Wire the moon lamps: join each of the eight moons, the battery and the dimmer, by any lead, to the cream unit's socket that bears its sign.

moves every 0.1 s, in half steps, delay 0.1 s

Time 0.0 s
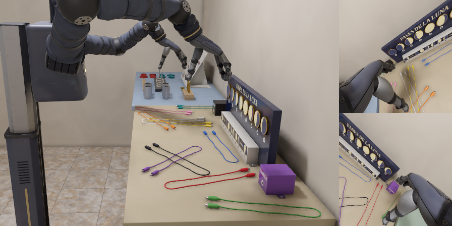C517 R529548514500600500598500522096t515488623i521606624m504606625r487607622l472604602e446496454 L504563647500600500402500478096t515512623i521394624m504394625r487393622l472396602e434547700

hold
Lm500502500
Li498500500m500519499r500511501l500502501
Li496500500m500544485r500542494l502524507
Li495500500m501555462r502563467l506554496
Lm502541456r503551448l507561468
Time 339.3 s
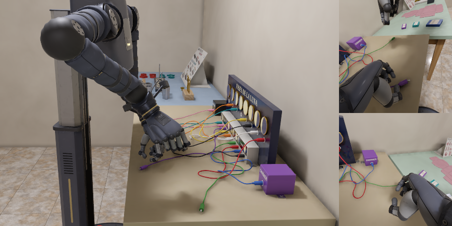C517 R506602495524594525571501429010t517529606i517565608m506543574r490540566l479539559e439515444 L481631532476594475428500569010t517471606i518435608m506456574r490460566l478461559e455593639

L489524491
L495522494
L497516497
L499508499
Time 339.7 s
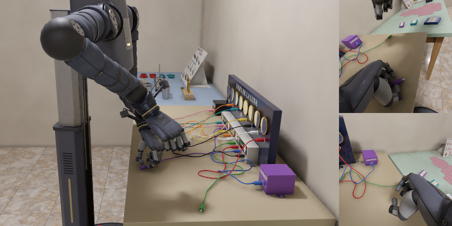C517 R506602495524594525571501429010t517529606i517565608m506543574r490540566l479539559e439515444 L479636529476594476429500570010t517471606i518435608m506456574r490460566l478461559e454593637

L500504500
hold
L500500500
hold
Lt500496500i500504500
Lt500495500i500505500
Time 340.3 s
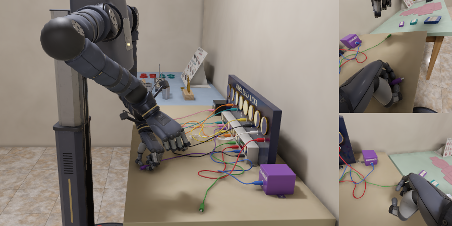C517 R506602495524594525571501429010t517529606i517565608m506543574r490540566l479539559e439515444 L479637529476594475429500570010t517471606i518435608m506456574r490460566l478461559e453593637

Li500505500
Li501505500
Li501505500
Lt500502500i500501500
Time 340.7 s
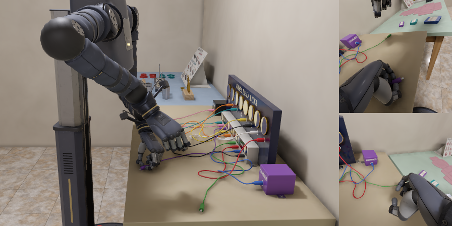C517 R506602495524594525571501429010t517529606i517565608m506543574r490540566l479539559e439515444 L479637529476594475429500570003t517466606i518440608m506456574r490460566l478461559e453593637

Lt501493495i501508495m500500499r500500499l500499499
Lt502482489i503516489m500500497r500500497l501500497
L500498503t504476484i505521484l501499497
L500486503t504478486i505520485m500500497r500500497
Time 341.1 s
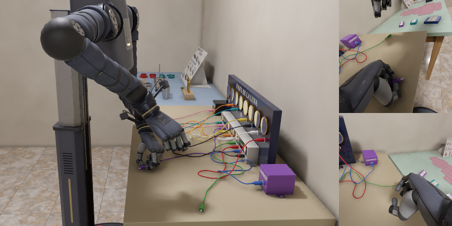C517 R506602495524594525571501429010t517529606i517565608m506543574r490540566l479539559e439515444 L479637529476594475429500570001t518465605i519443607m506456572r490459565l479461558e453593637

L501474504500498500500t504476485i505522484m500500497r500500497l501500498
L508464514500492500500t503477485m500500497l500500498
L516460532501486499500m500500497r500500497l500500498
L527464555501480499500i505523483m500500497r500500497l500500498
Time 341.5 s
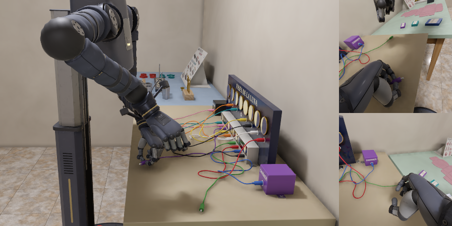C517 R506602495524594525571501429010t517529606i517565608m506543574r490540566l479539559e439515444 L480632531476594475427500568000t518464605i518443607m507456569r490460561l479460555e452593638

L537470572500472500500e479496550
L544476585500466500500m500500497r500499497l500499498
L547482591500462500500
L547486591500458500500
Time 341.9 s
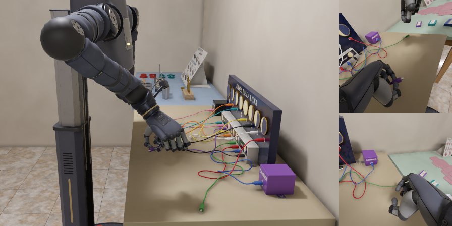C517 R506602495524594525571501429010t517529606i517565608m506543574r490540566l479539559e439515444 L488625545482594471414500552000t518464606i519443608m507456565r490460558l479460553e447592647

L548488592501454499500m500499498r499499499l500499499
L548488592501452499500e457488530
L548486592503450500500e460488521
L548486592503448500500r500499499e460488510
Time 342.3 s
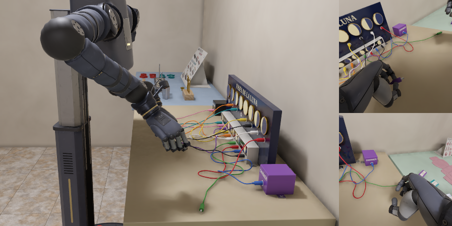C517 R506602495524594525571501429010t517529606i517565608m506543574r490540566l479539559e439515444 L498622566493594466402500520000t518464606i519443608m507455563r490458557l478459551e437590656

L548486592501446499500e460490502
L547488591500446500500e465494492
L547486591501444501500e472496482
L547486591503442500500e485500478
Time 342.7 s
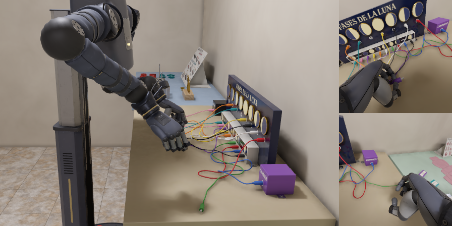C517 R506602495524594525571501429010t517529606i517565608m506543574r490540566l479539559e439515444 L509619586507594467402500480000t518464606i519443608m507455562r490458556l478458551e429587658

L548488589503444500500e512504492
L550488591501444501500e526508495
L550486591501444501500e538510500
L548486589501444501500e540512493
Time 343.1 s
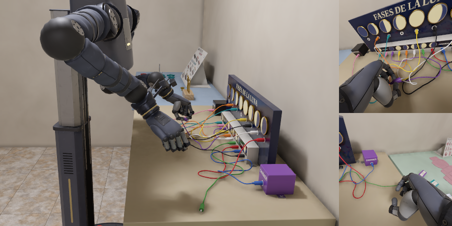C517 R506602495524594525571501429010t517529606i517565608m506543574r490540566l479539559e439515444 L520616607519594473419500441000t518464606i519443608m507455562r490457556l478458551e430588656

L550486591501446501500e547512494
L548486589501448501500e554510499
L548486589503450500500e554510493
L550486591501452501500e551510485
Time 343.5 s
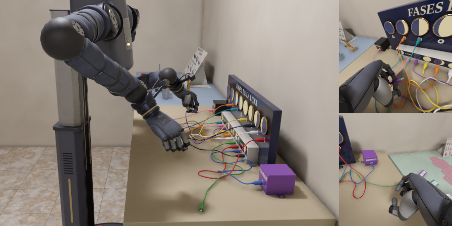C517 R506602495524594525571501429010t517529606i517565608m506543574r490540566l479539559e439515444 L531612627527595483449499414000t518464606i519443608m507455562r490457556l478458551e440590656

L546486583500456500500e551508482
L528490550500474500500
hold
hold
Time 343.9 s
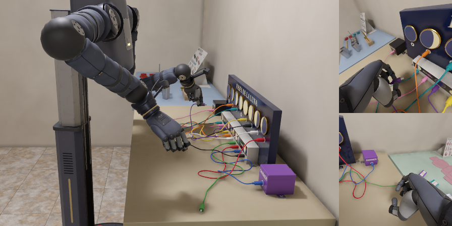C517 R506602495524594525571501429010t517529606i517565608m506543574r490540566l479539559e439515444 L540610644531595492477499403000t518464606i519443608m507455562r490457556l478458551e450592653

L499500499503500500500
hold
hold
L508498514500496500500
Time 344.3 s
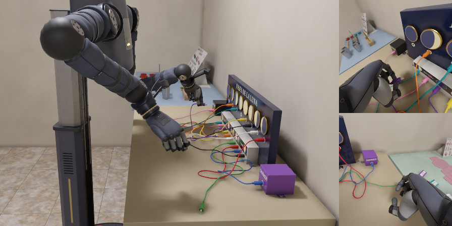C517 R506602495524594525571501429010t517529606i517565608m506543574r490540566l479539559e439515444 L540610644531595493477500403000t518464606i519443608m507455562r490457556l478458551e450592653

L517494530500490500500
L526492545500484500500
L532494555500478500500
L539494559500474500500e548496501
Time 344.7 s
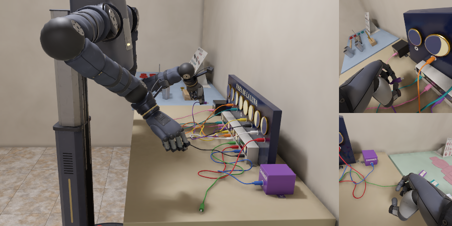C517 R506602495524594525571501429010t517529606i517565608m506543574r490540566l479539559e439515444 L544609650531595495484500401000t518464606i519443608m507455562r490457556l478458551e454592653

L542496559500472500500
L541502549500476500500
L539508535500482500500
L532510519
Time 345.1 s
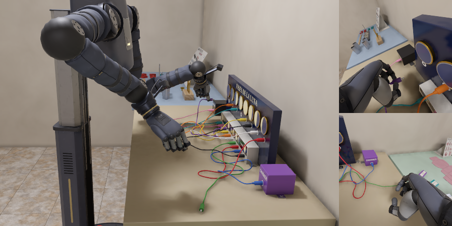C517 R506602495524594525571501429010t517529606i517565608m506543574r490540566l479539559e439515444 L553609662531595501504499400000t518464606i519443608m507455562r490457556l478458551e464591652

L524512508500496500500
L514508503
L504502502
hold
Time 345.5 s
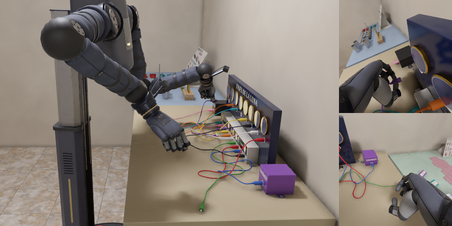C517 R506602495524594525571501429010t517529606i517565608m506543574r490540566l479539559e439515444 L558611665531595502509499400000t518464606i519443608m507455562r490457556l478458551e469590651

hold
L516498502
L532498502501500501500
L542498501
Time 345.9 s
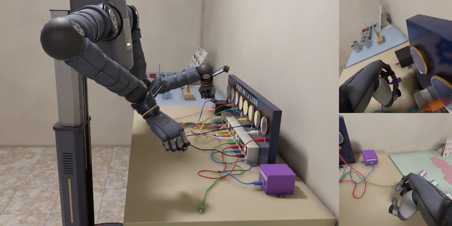C517 R506602495524594525571501429010t517529606i517565608m506543574r490540566l479539559e439515444 L559611665531595502509499400000t518464606i519443608m507455562r490457556l478458551e471590651

L542500501501500501500
L535500502
L527500502e525490504
L518498502
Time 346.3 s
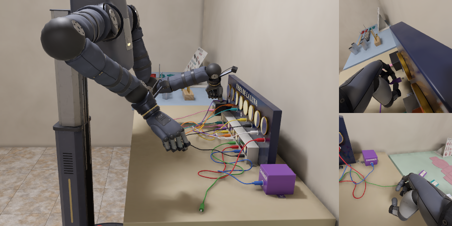C517 R506602495524594525571501429010t517529606i517565608m506543574r490540566l479539559e439515444 L568611666530595503509501400000t518464606i519443608m507455562r490457556l478458551e479588650

L513498502
L511500500500496500500
L510500499500494500500
L513498499500492500500
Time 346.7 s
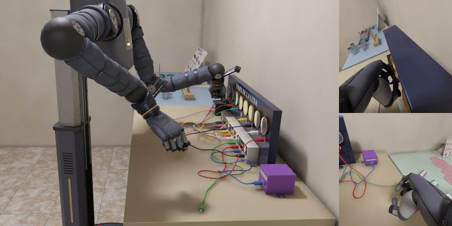C517 R506602495524594525571501429010t517529606i517565608m506543574r490540566l479539559e439515444 L571611666530595503510501401000t518464606i519443608m507455562r490457556l478458551e482586650

L518498499500488500500
L521498499500488500500
L523498501501490499500t505477485i505523481r500499500
L523500501
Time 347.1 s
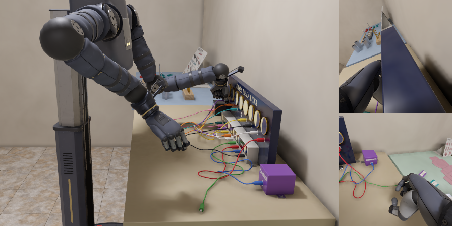C517 R506602495524594525571501429010t517529606i517565608m506543574r490540566l479539559e439515444 L574610666529596506518501402000t516464606i519443608m507455562r490457556l478458551e487585647

L525498501499498499500
L528498501t506478484i505523482
hold
L520498501501504499500
